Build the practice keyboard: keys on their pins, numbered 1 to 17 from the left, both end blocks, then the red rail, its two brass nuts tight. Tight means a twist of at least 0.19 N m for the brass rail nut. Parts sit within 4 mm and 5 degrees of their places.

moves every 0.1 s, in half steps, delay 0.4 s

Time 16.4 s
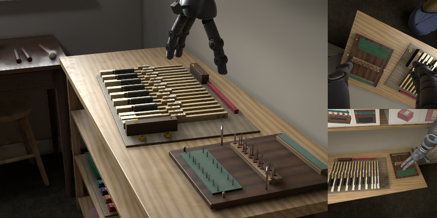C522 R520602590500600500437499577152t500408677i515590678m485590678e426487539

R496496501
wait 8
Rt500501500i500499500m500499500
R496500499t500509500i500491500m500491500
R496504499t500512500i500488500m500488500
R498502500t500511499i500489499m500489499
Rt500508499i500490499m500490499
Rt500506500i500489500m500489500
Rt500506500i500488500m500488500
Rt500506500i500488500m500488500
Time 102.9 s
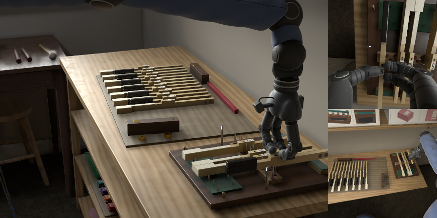C522 R573657562499600501469499595006t500485659i515513660m485513660e465547569

hold
hold
hold
hold
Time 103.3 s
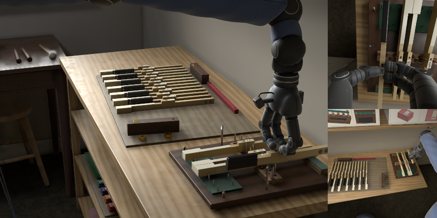C522 R573655562500600500468500595006t500485659i515513660m485513660e464546568

R494498501497502497500
R494500501494502493500
R494504501
R497508503
R499512502500500498500e510514514
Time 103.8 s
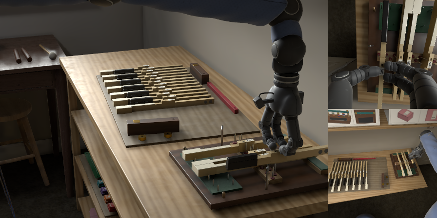C522 R573655562500600500468500595006t500485659i515513660m485513660e464546568

R497516503e509516512
R494516501e512522515
R496516501e513522517
R496512501
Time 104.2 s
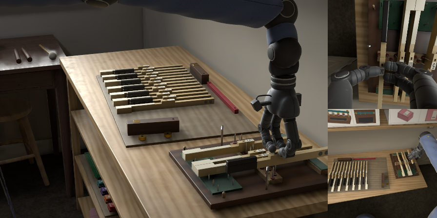C522 R573657562502600497469503595006t500485659i515513660m485513660e462546565

R496506501t500506496i500496498m500496498
R496502501t500502499i500499500m500498500
Rt500499500i500501500m500501500
Rt500498500i500502500m500502500
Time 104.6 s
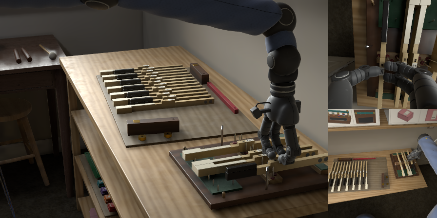C522 R573662562503600497469503595006t500484659i515513660m485513660e463547565

Rt500496500i500504500m500504500
Ri500504500m500504500
hold
hold
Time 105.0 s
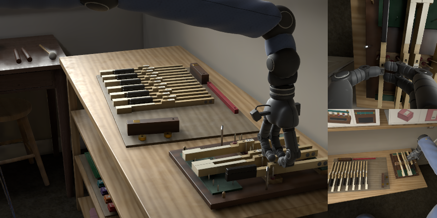C522 R573663562503600497469503595007t500484659i515513660m485513660e463548565

hold
Rt500500499
hold
hold
hold
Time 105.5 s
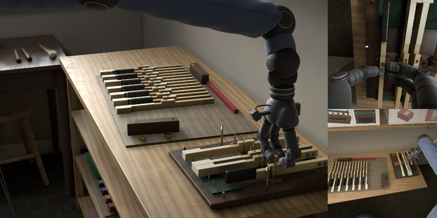C522 R573663562503600497469503595014t500481658i515517660m485517660e463548565

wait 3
R497494503
hold
hold
R496496501
hold
R497490503
R495478505
R487472520
R474478542
R460486568
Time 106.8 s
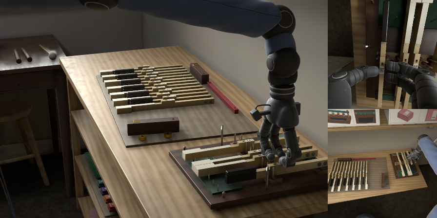C522 R573663562503600497469503595014t500481658i515517660m485517660e463548565

R448490594
R442490610500502502500e494492491
R439488615e498490499
R440488619503502503500e501494504
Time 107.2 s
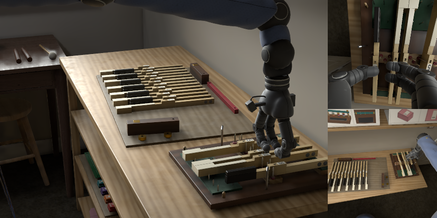C522 R569659569503600497469504595014t500481658i515517660m485517660e460545562

R437492617503502503500e507498511
R439494617503502503500e507500513
R439496617503504503500e514502521
R439502617e517504527
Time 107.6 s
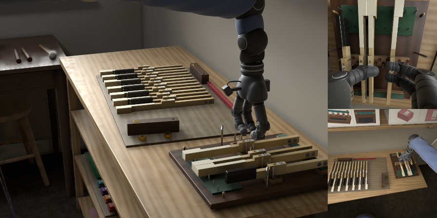C522 R555657596503600497470504595014t500481658i515517660m485517660e456541557

R438506619502502501500e521504532
R438508619503502503500e521506534
R439508617503502503500e525510539
R439512617502504501500e526508543
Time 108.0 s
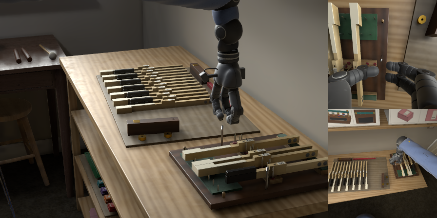C522 R544656619502600498472503596014t500481658i515517660m485517660e457540558

R440510619502504501500e527508549
R437508617503502503500e529510555
R439508617e530512558
R441508616502502501500e529510563
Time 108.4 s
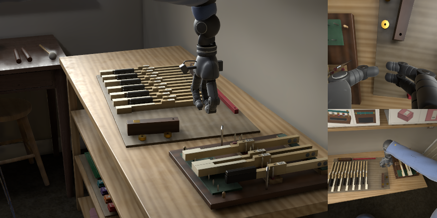C522 R530659645501600499474502597014t500481658i515517660m485517660e462540566

R441510614e528510567
R445508601e525512564
R455504582e520510555
R467506562e515510542
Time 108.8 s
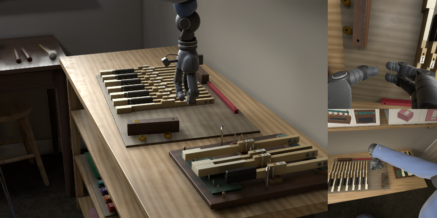C522 R517661671500600500476500597014t500481658i515517660m485517660e468541579

R478508541502500500500
R485510522
R492506510
R497502505
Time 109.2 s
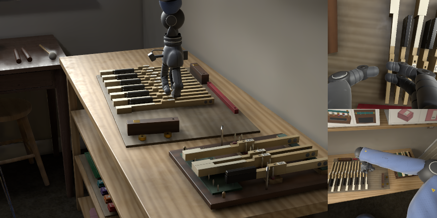C522 R506663691500600500476500597014t500481658i515517660m485517660e474542593

hold
R498498500
hold
hold
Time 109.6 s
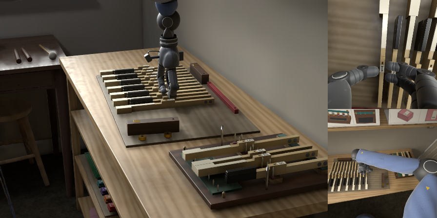C522 R504666696500600500477500597014t500481658i515517660m485517660e475543598

hold
hold
hold
R500498500
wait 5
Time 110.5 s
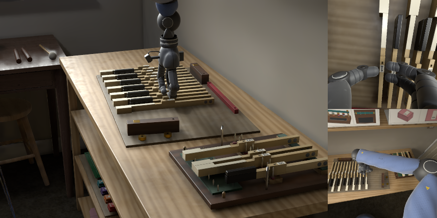C522 R504666695500600501477499597014t500481658i515517660m485517660e475544598

hold
R497500503
R497504503
R496510501
R496516501
R496514501
R496508501
hold
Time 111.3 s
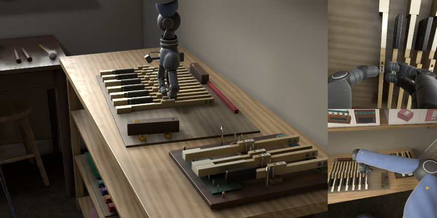C522 R504667696500600501477499597014t500481658i515517660m485517660e475544598

hold
Rt500504500i500496500m500496500
Rt500505500i500495500m500495500
Ri500495500m500495500
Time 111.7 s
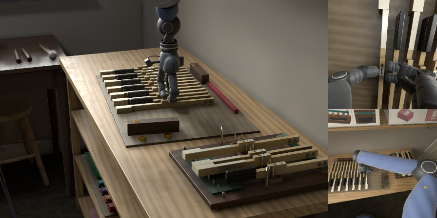C522 R504670696500600501477499597014t500481658i515517660m485517660e476546598

Rt500504500i500495500m500495500
Rt500499500i500499500m500499500
Rt500502498i500498498m500497498
Rt500505496i500496496m500496496
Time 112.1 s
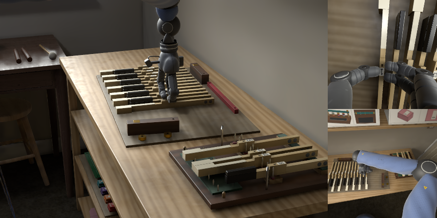C522 R504670696500600501477499597007t500484658i515514660m485514660e476546598

Rt500507496i500495497m500495497
hold
Ri500494497m500494497
Rt500507496m500493497
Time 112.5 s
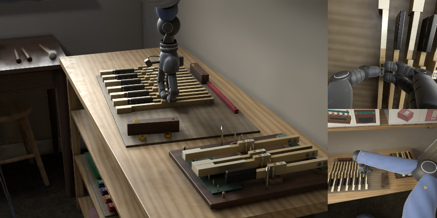C522 R504670696500600501477499597006t500484659i515513660m485512661e476546598

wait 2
R498486500
R499474496
R499464482
R500458461e487480464
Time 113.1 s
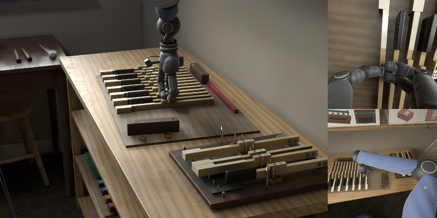C522 R504670696500600501477499597006t500484658i515513660m485513660e476546598

R508458428e477480436
R516462401500498500500e468484417
R524466384500496500500e462488409
R531466380498496500500e461492413
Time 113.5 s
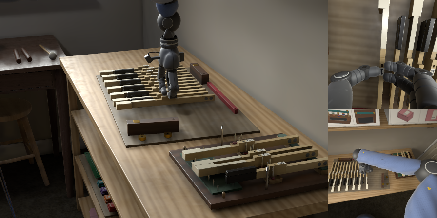C522 R504665692500600501477499597006t500484659i515513660m485513661e475544596

R539470380499496502500e461494421
R548476382498496500500e464498433
R555478387498496500500e466498441
R560480389498496500500e474502457
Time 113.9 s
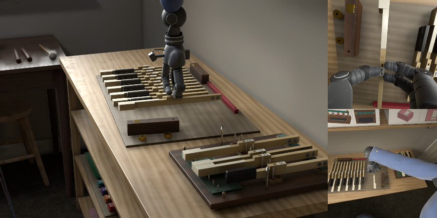C522 R510656667500600501474499597006t500484659i515513660m485513661e465539573

R567480392498496499500e479502466
R573478399500496498500e486500479
R576482404498496499500e497500495
R578486410498498499500e506504507
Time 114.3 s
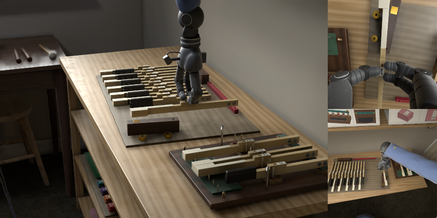C522 R521653644499600501471499596006t500484659i515513660m485513661e459538562

R568494429e509506512
R554502447e513508517
R535510466e513508517
R518514483e512514513
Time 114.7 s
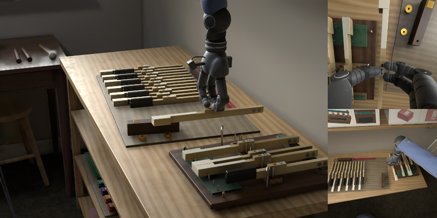C522 R538650621499600501468498595006t500484659i515513660m485513661e455538556

R507512494e508514508
R502506500
R499500502
hold
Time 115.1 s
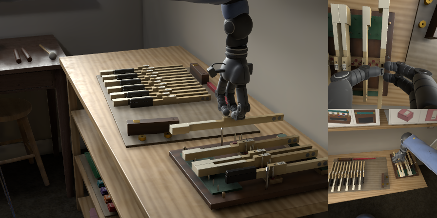C522 R549651610498600501469498595006t500484659i515513660m485513661e457538558

R497496503500500498500
hold
R498494500
hold
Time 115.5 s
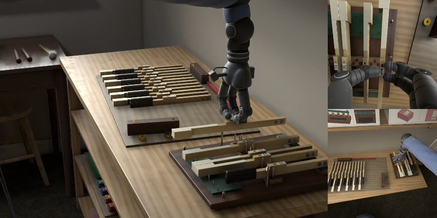C522 R549654609499600501468499595006t500484659i515513660m485513661e457539559

hold
hold
R497496503
hold
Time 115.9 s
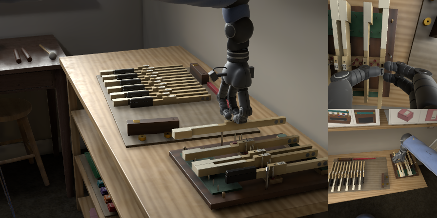C522 R550653609500600500468499595006t500484659i515513660m485513661e457539558

R497496503
Ri500495498m500493496
hold
hold
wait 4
